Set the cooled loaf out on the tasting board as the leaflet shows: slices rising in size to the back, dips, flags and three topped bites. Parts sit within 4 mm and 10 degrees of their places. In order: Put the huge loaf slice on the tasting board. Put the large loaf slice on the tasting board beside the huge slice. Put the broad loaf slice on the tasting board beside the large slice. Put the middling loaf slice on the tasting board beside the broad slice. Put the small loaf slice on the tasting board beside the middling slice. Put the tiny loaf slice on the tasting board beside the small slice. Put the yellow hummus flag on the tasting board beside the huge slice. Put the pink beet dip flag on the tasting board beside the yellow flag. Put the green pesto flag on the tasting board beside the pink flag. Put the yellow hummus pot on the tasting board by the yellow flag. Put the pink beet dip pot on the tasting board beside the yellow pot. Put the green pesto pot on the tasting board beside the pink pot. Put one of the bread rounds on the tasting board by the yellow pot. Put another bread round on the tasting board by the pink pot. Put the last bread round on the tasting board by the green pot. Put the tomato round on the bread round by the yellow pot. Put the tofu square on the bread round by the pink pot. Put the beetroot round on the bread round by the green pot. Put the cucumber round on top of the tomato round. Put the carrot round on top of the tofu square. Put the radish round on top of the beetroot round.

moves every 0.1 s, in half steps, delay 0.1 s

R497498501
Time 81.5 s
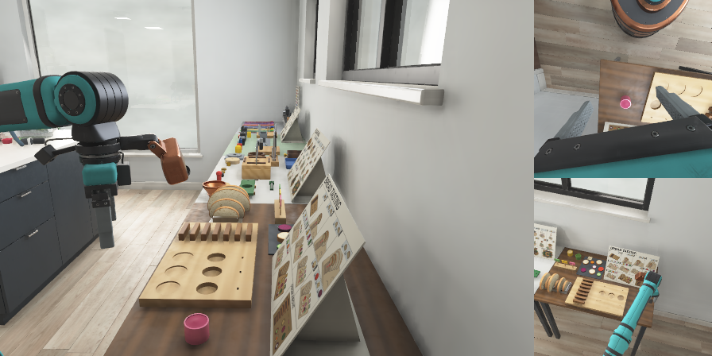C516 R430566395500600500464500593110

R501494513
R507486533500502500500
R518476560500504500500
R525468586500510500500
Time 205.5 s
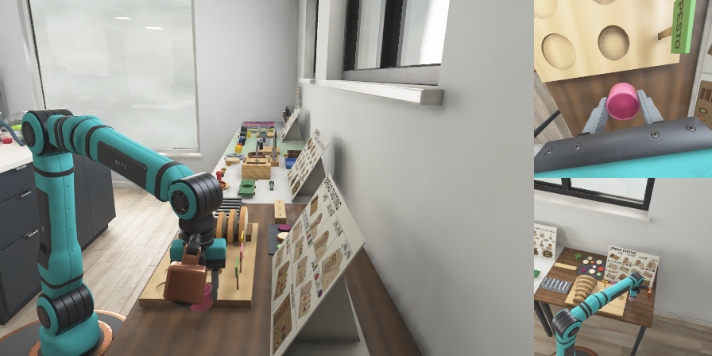C516 R465615421500600500600500508049

R496496632
R495498640
R495498640
R496500634
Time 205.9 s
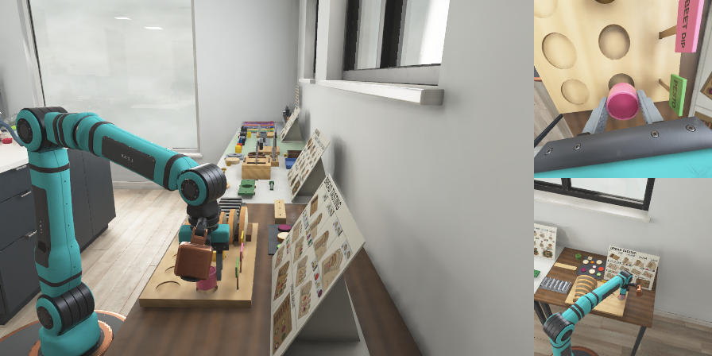C516 R465615442500600500600500508049

R496504612
R495504586
R496504554
hold
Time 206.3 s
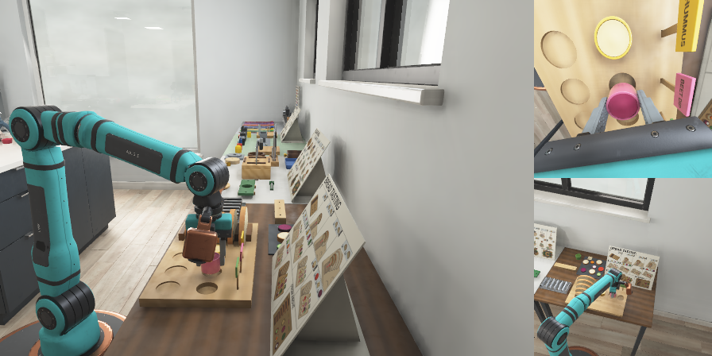C516 R465616458500600500600500508049

hold
hold
hold
R498500502
R498506500
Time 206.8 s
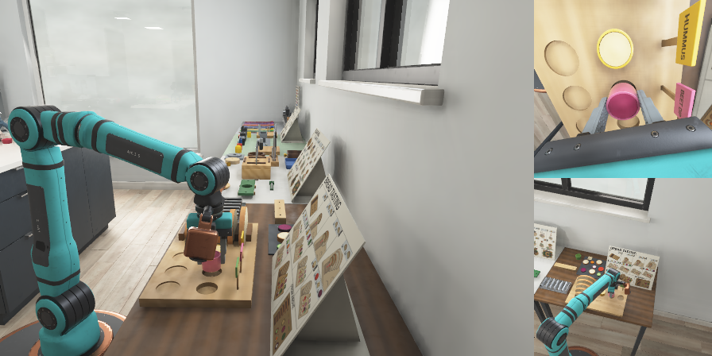C516 R465616459500600500600500508049

R498514500
R498522500
R498524502
R498522502
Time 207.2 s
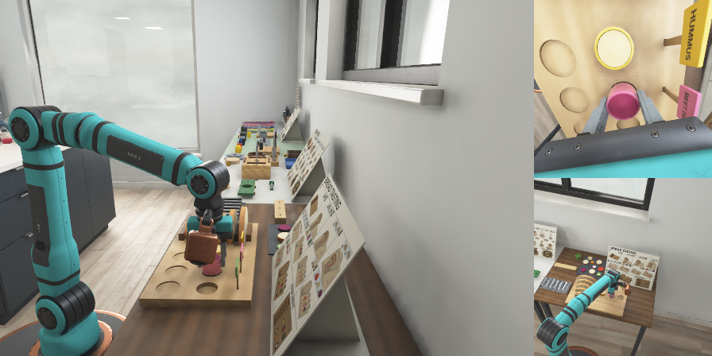C516 R465620459500600500600500508049

R498514502
hold
hold
hold
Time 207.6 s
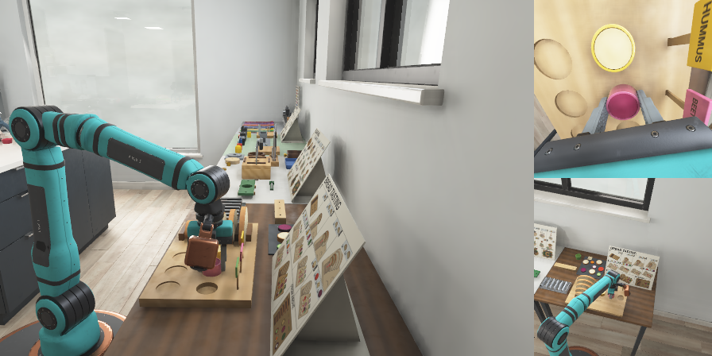C516 R465622459500600500600500508049

R498498500498500500514
R498498500498500500513
hold
hold
R498494502
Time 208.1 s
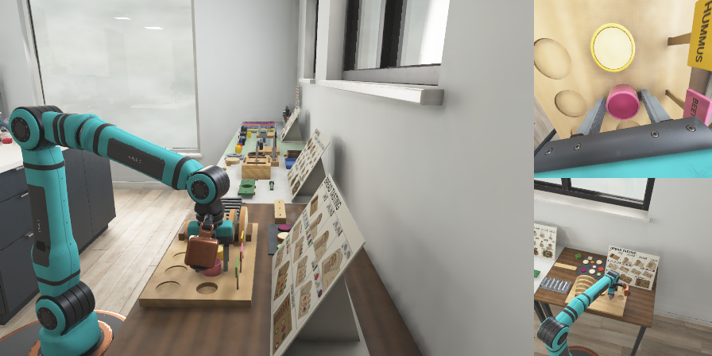C516 R465622459500600500600500508062

R498472502
R498448502
R498422502
R502412506
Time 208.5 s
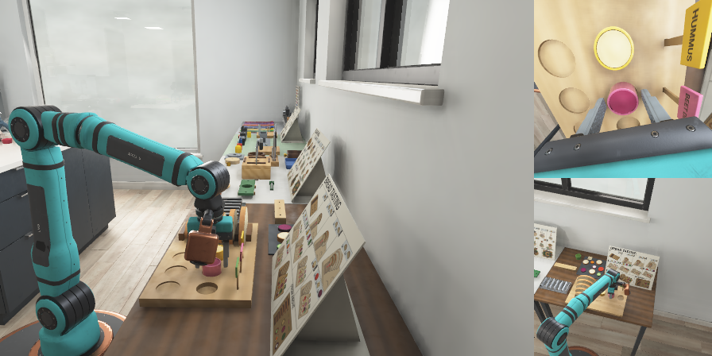C516 R465616459500600499600500508062

R518416525
R538428549
R564444577
R581456598
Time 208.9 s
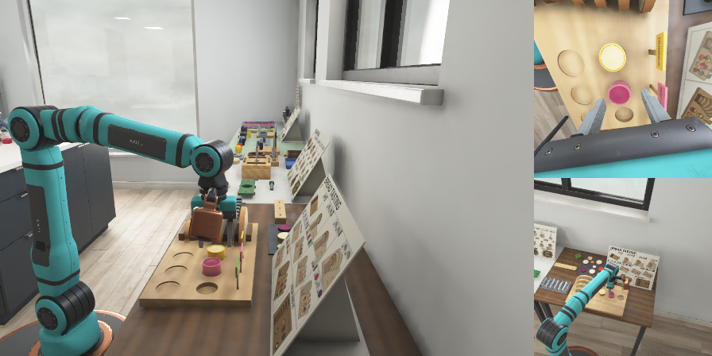C516 R470604465500600499600500508062

R590468611
R594478615
R593484617
R595488617
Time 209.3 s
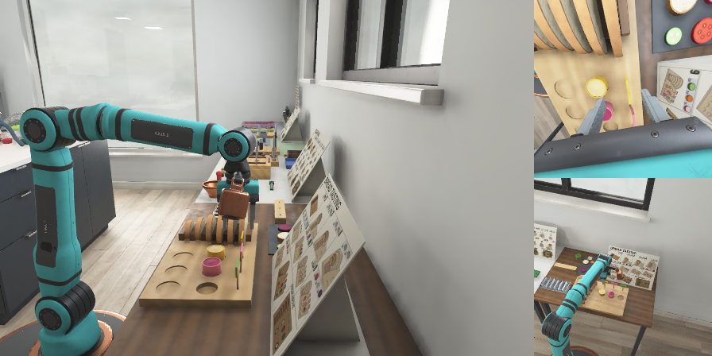C516 R485600482500600499600500508062

R597492620
R597494620
R597496620
R597496620
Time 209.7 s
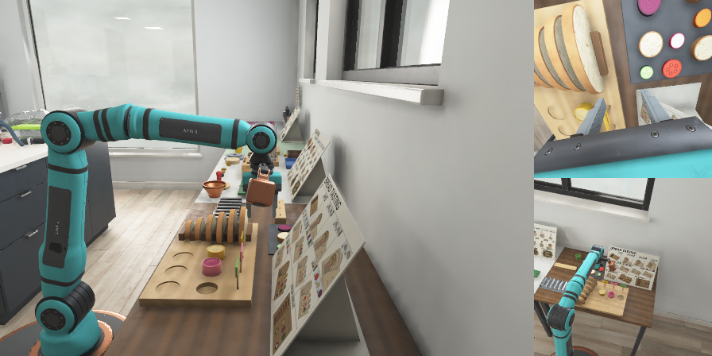C516 R501599501500600499600500508062

R597498618
R597500618
R595502617
R595502619
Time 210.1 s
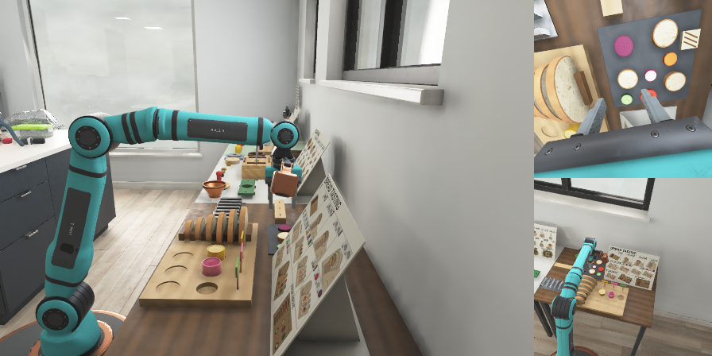C516 R517599520500600499600500508062

R595504619
R595506619
R595510617
R596516617
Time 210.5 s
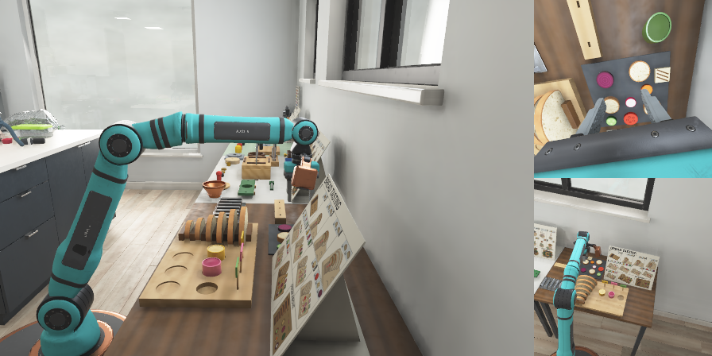C516 R532600538500600499600501508062

R594522613
R586532607
R568538585
R548542560
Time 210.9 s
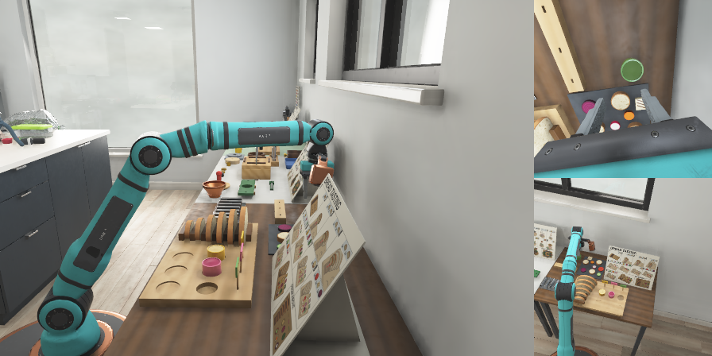C516 R547605555500600499600501508062

R526530532
hold
R502504504
hold
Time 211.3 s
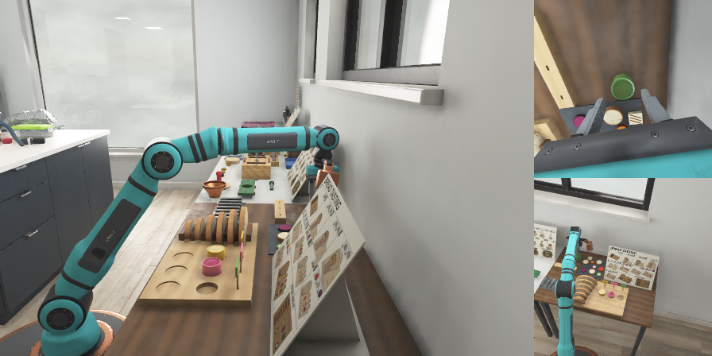C516 R550609560500600499600500508062

hold
R496522502
R496546502
R496564500
R498568500
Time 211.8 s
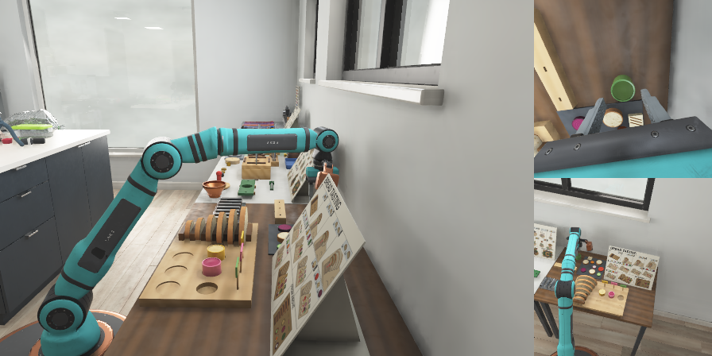C516 R550613560500600499600500508062

R498560500
R498548500
R498530500
hold
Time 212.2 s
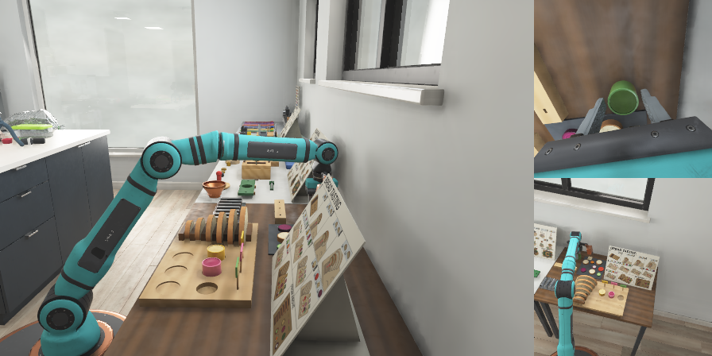C516 R550623560500600499600500508062

hold
hold
hold
R498496500502500500483
hold
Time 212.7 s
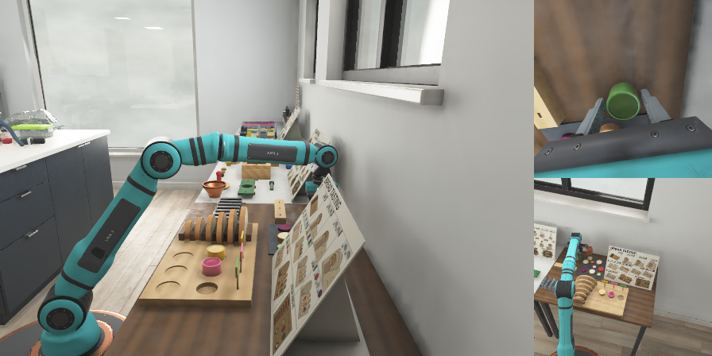C516 R550624560500600499600500508062

hold
hold
R498488502
R498470502500500500495
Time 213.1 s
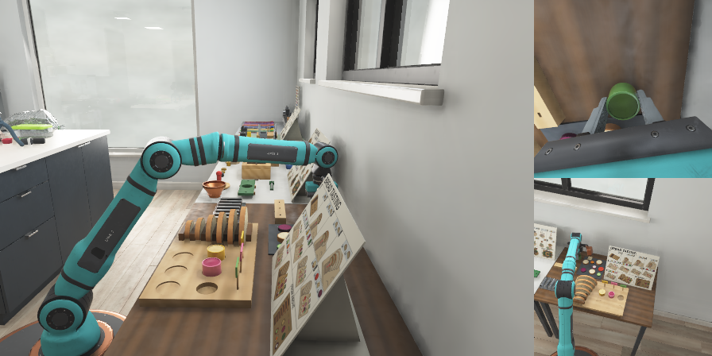C516 R550624560500600500600500508049

R496448500
R494424496
R491416491
R487418485
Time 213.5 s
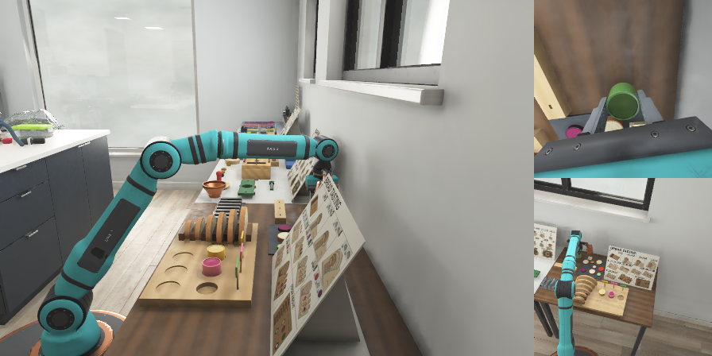C516 R549615559500600500600500508049

R487438485
R491462489
hold
hold
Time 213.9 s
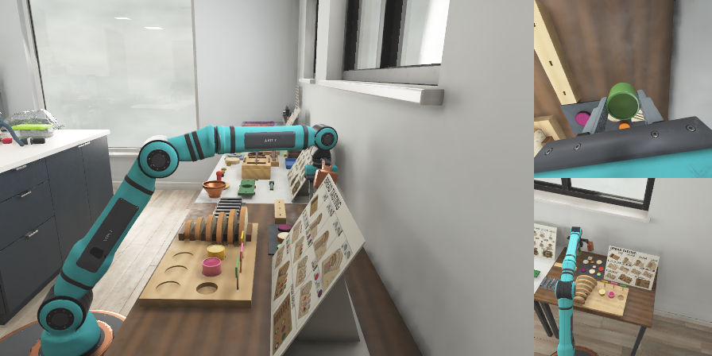C516 R548607557500600500600500508049

hold
hold
hold
R498494500
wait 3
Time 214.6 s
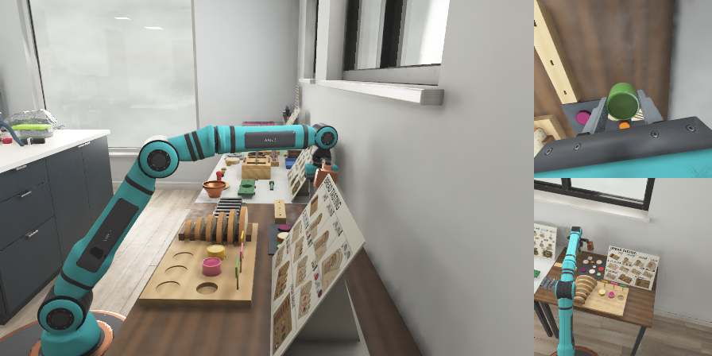C516 R548607557500600500600500508049

hold
R490476493
R483456481
R464440453
R445438428
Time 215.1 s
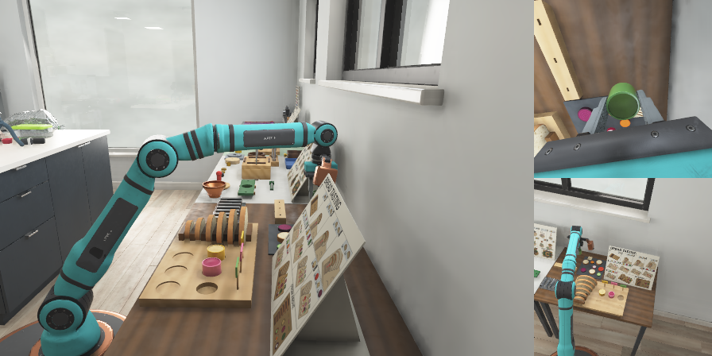C516 R546602554500600500600500508049

R429446406
R422454394
R419466387498500500500
R417474385
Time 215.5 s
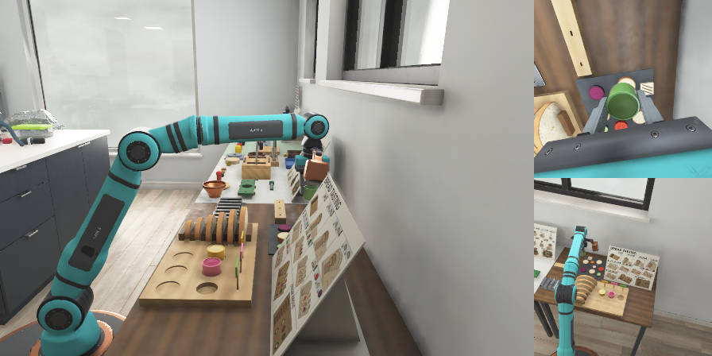C516 R535595539500600501600500508049

R415480385
R415482383
R413486383
R413488383
